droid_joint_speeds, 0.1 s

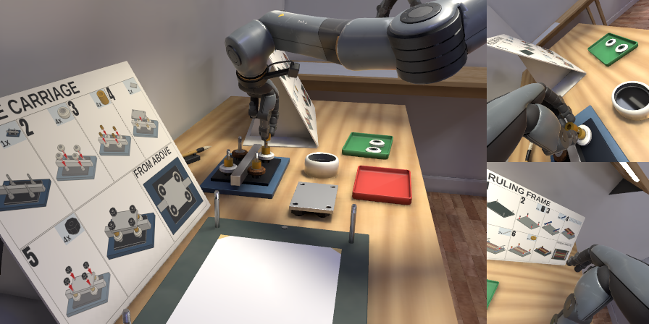R joints 38 53 -33 133 40 -98 62, 529 -144 293, 0 0 -100, 100 0 0, 96, tips 17 -13 122, 29 106 123, 6 107 125, -18 107 121. L joints 24 59 -24 88 90 -66 -50, 579 333 89, 0 1 -100, -48 88 1, 10, tips 16 -34 123, 25 -61 124, 6 -60 124, -13 -42 57. Torso joints 703. Camera -95 1139 395, 64 -69 -34, -74 -68 0

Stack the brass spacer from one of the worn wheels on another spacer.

[0.00, 0.00, 0.00, 0.00, 0.00, 0.00, 0.00, 0.00, 0.000, 0.000, 0.000, 0.000, 0.000, 0.000, 0.000, 0.000, 0.000, 0.000, 0.000, 0.000, -0.01, -0.07, -0.04, -0.10, -0.03, 0.05, -0.08, 1.00, 0.000, 0.000, 0.000, 0.000, 0.000, 0.000, 0.000, 0.000, 0.000, 0.000, 0.000, 0.000, 0.000]
